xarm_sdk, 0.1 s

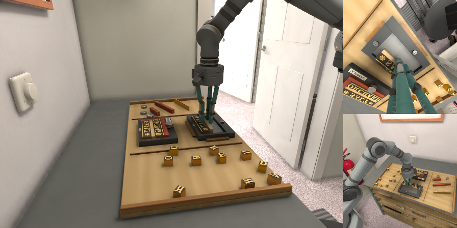R 600 -76 860, 0 0 -100, -97 -25 0, 20. Base. Camera 653 690 1182, 10 -92 -37, -100 -9 -3
arm.set_servo_cartesian([600.3, -75.7, 859.7, -179.8, -0.1, -75.7])
arm.set_gripper_position(131)
base.move(0.0, 0.0, 0.0)

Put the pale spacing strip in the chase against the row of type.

arm.set_servo_cartesian([601.9, -74.5, 858.7, -179.6, -0.1, -75.7])
arm.set_gripper_position(95)
base.move(0.0, -0.2, 0.0)
